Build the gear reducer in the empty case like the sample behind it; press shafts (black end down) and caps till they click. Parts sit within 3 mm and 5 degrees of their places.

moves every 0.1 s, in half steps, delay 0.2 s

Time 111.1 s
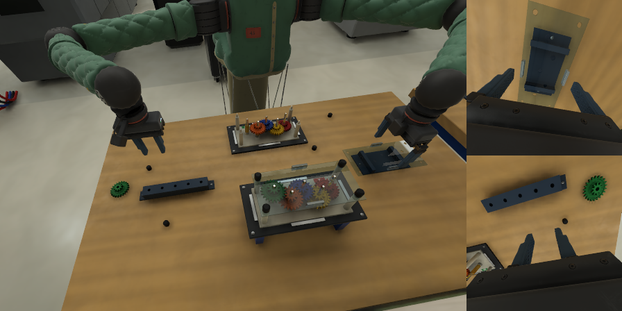C552 R430621346500600500401500488041e349579442 L614632353500600500515500401110e691575454

R406542458499498501500e494516508
R406544458e499516501
R416546462499498501500e501516496
R435546474e504508493
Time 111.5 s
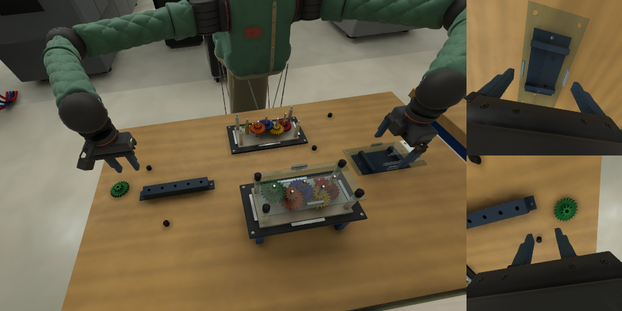C552 R410630337500600500401500487041e346581447 L614632353500600500515500401110e691575454

R462536484e506508489
R483518494
hold
hold
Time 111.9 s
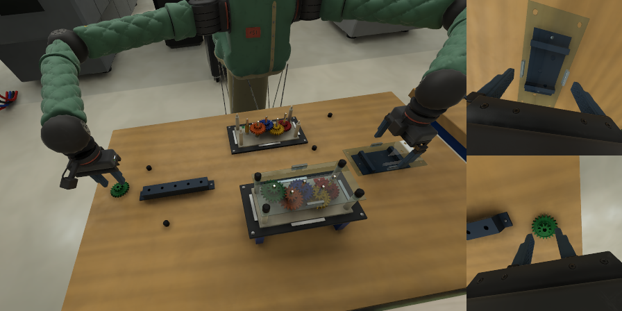C552 R400638332500600500401500486041e346583447 L614632353500600500515500401110e691575454

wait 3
R504496501
R506494503
hold
hold
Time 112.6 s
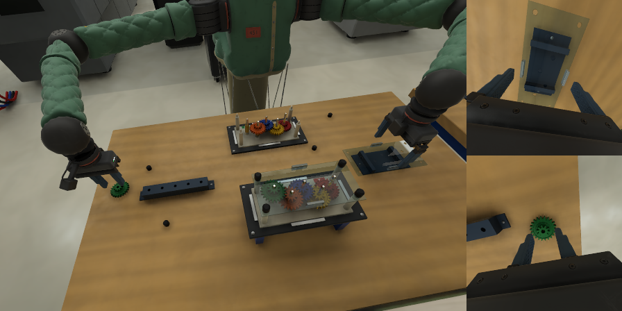C552 R401638332500600499401500486041e346583447 L614632353500600500515500401110e691575454

hold
R501510501
R501524501
R501530501
R500524503
